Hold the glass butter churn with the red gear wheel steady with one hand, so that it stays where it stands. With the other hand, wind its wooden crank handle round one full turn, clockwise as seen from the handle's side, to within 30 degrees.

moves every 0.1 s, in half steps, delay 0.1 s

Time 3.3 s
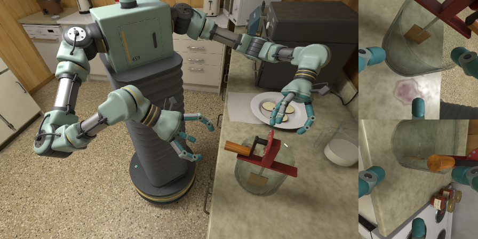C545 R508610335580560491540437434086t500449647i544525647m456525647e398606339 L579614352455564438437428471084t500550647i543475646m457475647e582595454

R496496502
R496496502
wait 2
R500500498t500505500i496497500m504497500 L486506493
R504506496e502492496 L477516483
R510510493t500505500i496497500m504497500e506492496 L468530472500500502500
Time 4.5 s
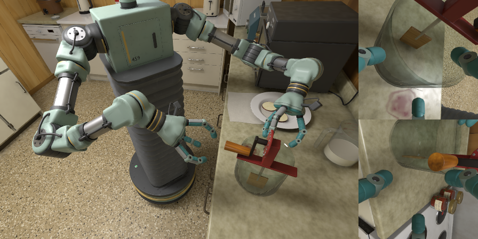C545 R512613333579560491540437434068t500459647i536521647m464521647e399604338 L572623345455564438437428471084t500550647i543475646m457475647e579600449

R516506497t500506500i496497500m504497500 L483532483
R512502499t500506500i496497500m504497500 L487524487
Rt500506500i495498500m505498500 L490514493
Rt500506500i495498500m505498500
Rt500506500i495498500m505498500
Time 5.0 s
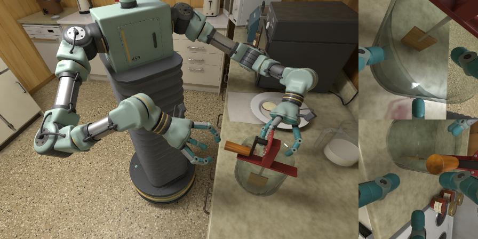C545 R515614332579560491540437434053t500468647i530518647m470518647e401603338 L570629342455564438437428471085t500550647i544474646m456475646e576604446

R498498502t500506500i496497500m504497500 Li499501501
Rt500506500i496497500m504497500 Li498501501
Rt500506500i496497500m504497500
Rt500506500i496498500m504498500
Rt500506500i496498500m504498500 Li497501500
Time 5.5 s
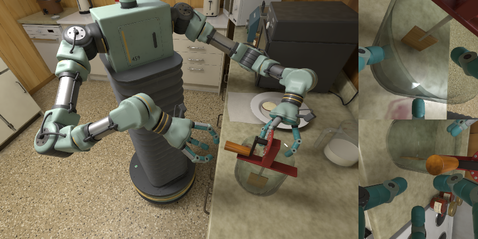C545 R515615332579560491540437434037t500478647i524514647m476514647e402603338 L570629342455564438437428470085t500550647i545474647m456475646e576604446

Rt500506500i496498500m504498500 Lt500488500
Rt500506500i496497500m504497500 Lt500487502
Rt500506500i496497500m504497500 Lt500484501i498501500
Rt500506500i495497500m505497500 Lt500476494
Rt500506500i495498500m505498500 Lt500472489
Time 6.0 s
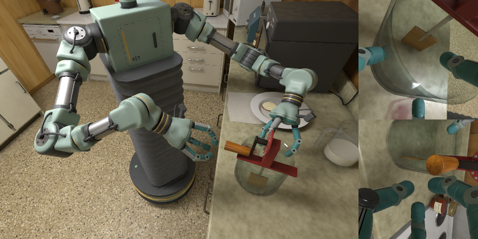C545 R515615332579560491540437434022t500487647i519510647m481510647e402603338 L570629342455564438437428470075t500534648i544474647m456475646e576604446

Rt500506500i495498500m505498500 Lt500475489
Rt500506500i495497500m505497500 Lt500481490
Ri495497500m505497500 Lt500484491
Ri495497500m505497500 Lt500485491
Ri495497500m505497500 Lt500486492
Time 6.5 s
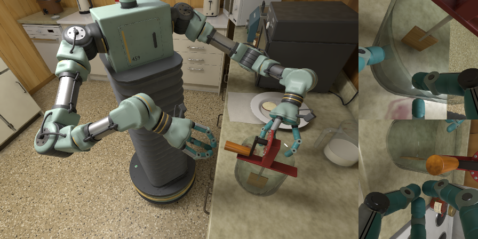C545 R515615332580560491540437434005t500495647i511507647m489507647e402603338 L570629342455564438437428470053t500499632i544474647m456475646e576604446

Ri495497500m505497500 Lt500487492
Ri494497499m506497499 Lt500487493
Rt500503498i497498498m503498498 Lt500487492i498504500m501503500
Rt500505497i494496496m506496496 L500502502t500484482
L500502502t500483483
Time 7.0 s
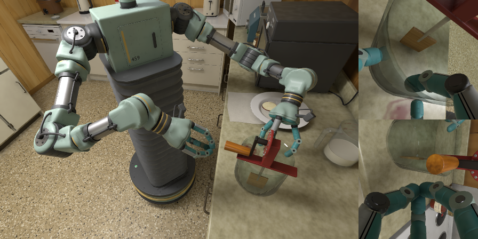C545 R515614332580560491540437434000t500495647i508505647m492505647e402603338 L569629342456565438437428470060t500491633i545471646m455472646e576604446

Ri507504500m493504500 Lt500484485m501504500
R498498502i507504500m493504500
Ri512507504m487507504
Ri516509505m484509505
Ri516509505m484509505
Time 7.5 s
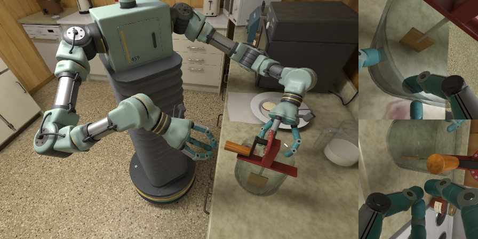C545 R514615332580560491540437434012t500499645i517510649m483510649e402603338 L569629342456565438437428470064t500489632i545469646m455471646e576604445

Ri515508503m485509503
Ri514508501m486508501
Ri512507500m488507500
Ri511506499m489506499
Ri511506499m489506499
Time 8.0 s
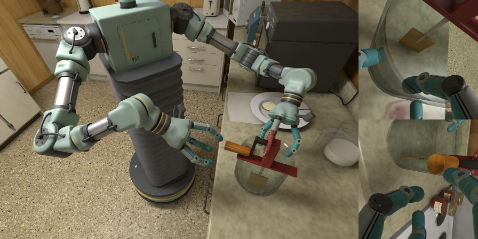C545 R514615332580560491540437434044t500499645i538522653m461522653e402603338 L569628341456565438437428470064t500488632i545469646m455470646e576604445

Ri511506498m489506498
Ri511507497m489506497
Ri511506497m489506497
Ri511507496m489507496
Ri510506497m490506497
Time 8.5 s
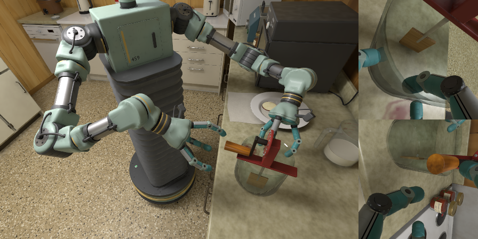C545 R514615332580560491540437434068t500499645i554531650m446531650e402603338 L569628341456565438437428470064t500489632i545469646m455471646e576604445

hold
Ri504502499
R502496502
hold
hold
R502498502
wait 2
R518498495 L504506504
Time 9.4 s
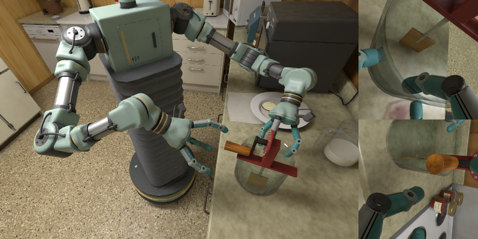C545 R515614332580560491540437434081t500499645i562536647m438536647e402603338 L569628341456565438437428470065t500488632i545469646m455470646e576604445

R535500488498498500500 L504508504
R549498481 L504510502
R553498481e548486495 L504512502
R551498485e545478493 L502514502
R547500491e540480495 L502516502
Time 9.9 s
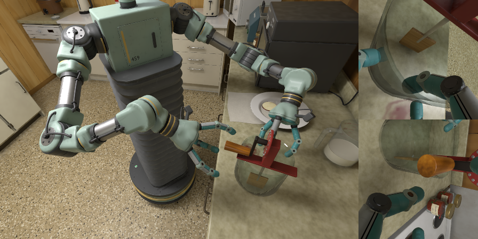C545 R521615330580560491540436434081t500499645i562536647m438536647e408602337 L569629341456565438437428470064t500489632i545469646m454471646e576604445

R540502506
R533504522500498500500
R532504540500496500500 L502516502
R531502554500492502500
R532494562500492502500
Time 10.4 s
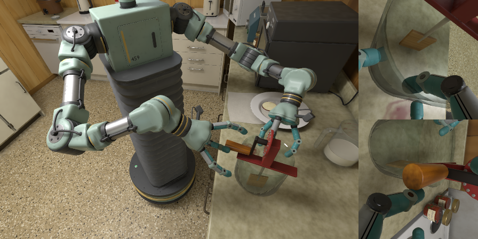C545 R528615331580560492541436435081t500500644i562536647m438536647e414600337 L569629341456565438437428470064t500488632i545470646m454471646e576604445

R532484564498490504500
R528472560498492504500
R526462558498492504500
R523452550498492502500 L502514502
R521442543498492502500
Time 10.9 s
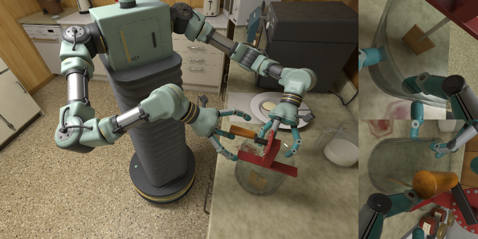C545 R534612342579561495546436438081t500501644i562536647m438536647e421597337 L569629341456565438437429470064t500488632i545470646m454472645e576604445

R516436533498494502500
R510430525496496502500
R505426512e521452491
R500426502496500502500e515452491
R493428488e507454490
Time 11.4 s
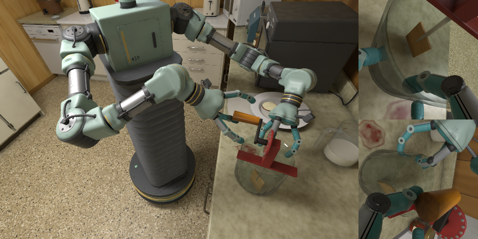C545 R537601348578562497549436441082t500498645i562536647m438536647e427588335 L569629341456565438437428470064t500489632i546470646m454472645e576604445

R489432477498502500500
R482438465498504500500
R479446459498506500500
R475454450498508500500
R473464446500508498500
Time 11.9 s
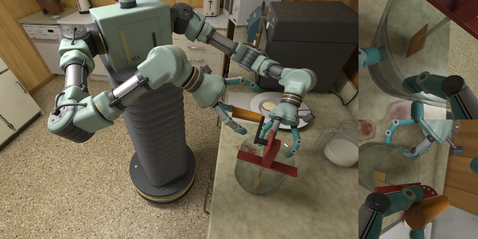C545 R535588344578562495548435441082t500497646i562536647m438536647e426580333 L569629341456565438437428470064t500489632i546470646m454472645e576604445

R472476440500510498500
R468488438500510496500
R468502438500510498500
R468514438500508498500
R472526442500508498500
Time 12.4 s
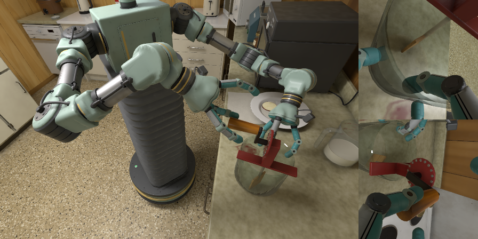C545 R530584333579561490543434438082t500499645i562536647m438536647e420577331 L569629341456565438437428470064t500489632i546471646m454472645e576604445

R473536446502508496500e470538502
R477546454e474544504
R480554461502506496500e475552508
R486562471
R491564481502504498500
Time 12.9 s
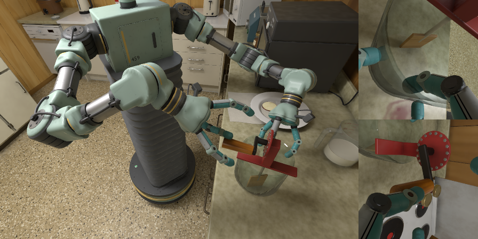C545 R524591322579560487539434436081t500499645i562536647m438536647e413584332 L569629341456565438437428470064t500489632i546471646m454472645e576604445

R497568492502502498500
R502568502
R507566514504500498500
R510562525504498500500
R516556535504496500500
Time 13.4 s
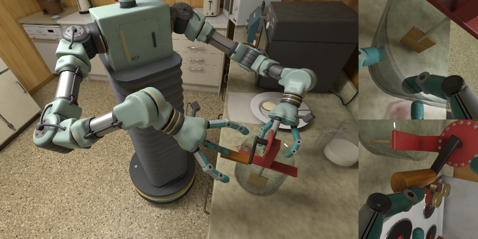C545 R524604320580559487537435434081t500500644i562536647m438536647e411593334 L569629341456565438437429470064t500488632i546470646m454472645e576604445

R519550541502494500500
R519538541
R518528537500496502500
R512514527
hold
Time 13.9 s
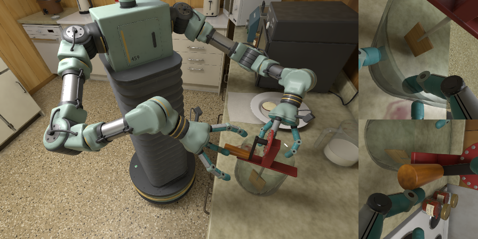C545 R527614327580559490539436434081t500500644i562536647m438536647e413599336 L569629341456565438437429470064t500489632i546471646m454472645e576604445

R503502508502498500500
hold
hold
R500498500500500500500
hold
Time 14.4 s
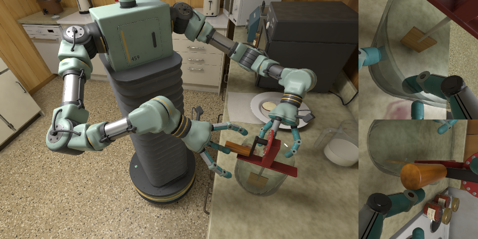C545 R528615329580559491540436434081t500500644i562536647m438536647e413599337 L569629341456565438437428470064t500489632i546470646m454472645e576604445

hold
R484498495500502500500t500472504i479488499m521488499 L504508504t500493493i498503501m501502501e492512494
R467496490t500449503i486492500m514492500 L504504504t500501500i500501500m500501500e494510496
R446496493t500436499i497498499m503498499 L504502504t500502500i501499500m499499500
R434494502t500451497i514508499m486508499 L502498504t500502499i503498500m497498500
R425490511t500474498i515509500m485508500 L500488504t500502499i504497500m496497500
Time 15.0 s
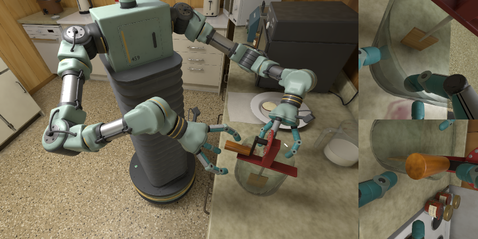C545 R524615328580560491540436434092t500453649i549529647m451529647e410599336 L569630341456565438437428470062t500491634i546471646m453472646e576605445

R421486519t500489500e434502502 L500478504t500513504i507497500m493496500
R418476523t500496501i504502500m496502500e432496502 L500464504t500535510i513494501m488493501
R416470525t500498500e432488502 L502452504t500550510i519491501m482490501
R419462521t500501500e432482502 L508438506t500553507i517492500m485492501
R423460519 L515428511t500536502m490495500
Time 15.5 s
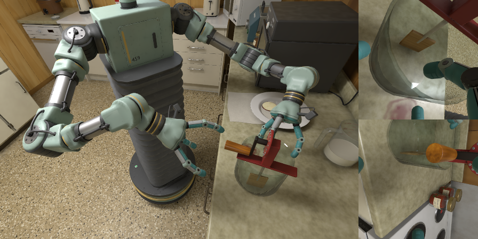C545 R509612331580559490539436434133t500425647i564537647m436537647e395599336 L570626342455564438437428471095t500524644i561463647m439464647e576603445

R429460516 L531422518t500520500
R435462514 L545422525t500508500i501500500
R447466511 L554424529
R459472509 L558430532i498502500m502502500
R472480506 L552440527i496503500m504503500
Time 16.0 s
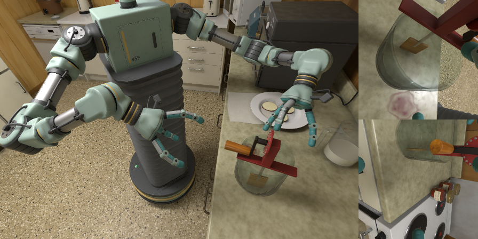C545 R495604333580559490539436434132t500426647i564537647m436537647e382593337 L577611345455564438437428471135t500563647i571459646m429459647e581592446

R482486505 L543456523i495503500m505503500
R488490503 L527472514i495503500m506503500
L511484509t500499500i495503500m506503500
Li495503500m506503500
Li495503500m505503500
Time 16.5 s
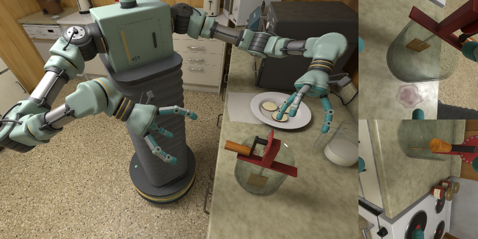C545 R492602334580559490540436434132t500426647i564537647m436537647e379592337 L584604348455564438437428471123t500562647i564463647m437464647e583588447

R498498502 Lt500501500i494503500m505503500
Li494503500m505503500
hold
hold
hold
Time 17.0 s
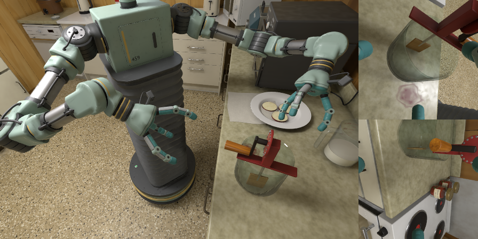C545 R492602334580560490540436434132t500426647i564537647m436537647e379592337 L585604349455564438437428471111t500563647i555468647m445468647e583588447

hold
hold
hold
hold
hold
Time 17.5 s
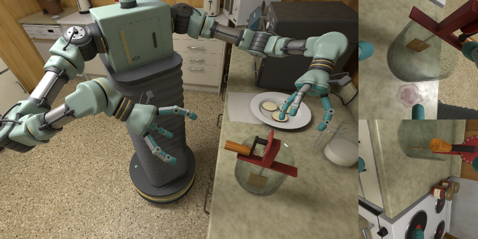C545 R492602334580560490540436434132t500426647i564537647m436537647e379592337 L585604349455564438437428471110t500563647i555468647m445468647e583588447

hold
hold
hold
hold
hold
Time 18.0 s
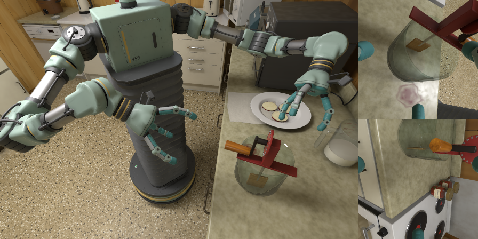C545 R492602334580560490540436434132t500426647i564537647m436537647e379592337 L585604349455564438437428471110t500563647i555468647m445468647e583588447

done
